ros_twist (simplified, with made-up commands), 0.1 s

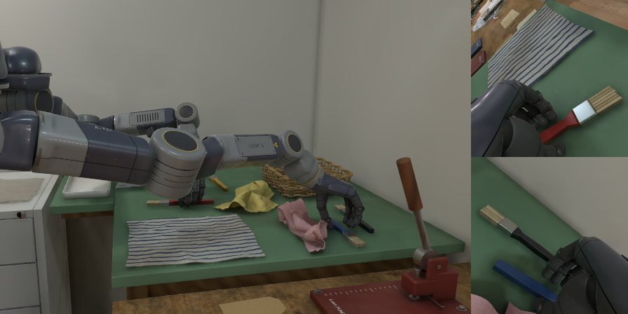R 774 27 19, 19 0 -98, 98 0 19, 27, tips 15 26 125, 21 68 125, 4 68 125, -12 68 122, -28 71 109. L 446 282 15, 0 0 -100, 12 99 0, 30, tips 15 -25 125, 21 -69 126, 4 -70 125, -12 -70 122, -28 -72 109. Base. Camera 290 -861 385, 25 95 -21, 97 -25 2

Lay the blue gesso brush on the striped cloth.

right_twist: {linear: {x: 0.000, y: 0.000, z: 0.000}, angular: {x: 0.00, y: 0.00, z: 0.00}}
right_gripper: {position: 0.016}
right_thumb: {thumb_x: 0.000, thumb_y: 0.000, thumb_z: 0.000}
right_index: {index_x: 0.000, index_y: 0.000, index_z: 0.000}
right_middle: {middle_x: 0.000, middle_y: 0.000, middle_z: 0.000}
right_ring: {ring_x: 0.000, ring_y: 0.000, ring_z: 0.000}
right_little: {little_x: 0.000, little_y: 0.000, little_z: 0.000}
left_twist: {linear: {x: 0.000, y: 0.000, z: 0.000}, angular: {x: 0.00, y: 0.00, z: 0.00}}
left_gripper: {position: 0.018}
left_thumb: {thumb_x: 0.000, thumb_y: 0.000, thumb_z: 0.000}
left_index: {index_x: 0.000, index_y: 0.010, index_z: 0.000}
left_middle: {middle_x: 0.000, middle_y: 0.000, middle_z: 0.000}
left_ring: {ring_x: 0.000, ring_y: 0.000, ring_z: 0.000}
left_little: {little_x: 0.000, little_y: 0.009, little_z: 0.000}
cmd_vel: {linear: {x: 0.000, y: 0.000}, angular: {z: 0.00}}
